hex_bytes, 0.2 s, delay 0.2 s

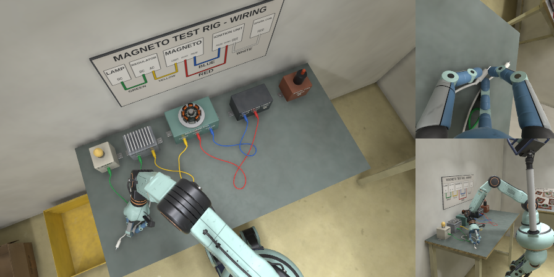R -279 1166 16, -24 72 -65, -94 -34 -3, 14, tips 0 -14 145, 13 8 146, -13 9 146. Base. Camera 2003, 1 95 32, 100 -1 0

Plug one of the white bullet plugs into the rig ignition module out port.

800800800800800800FA8800800800800800800800800800800800800
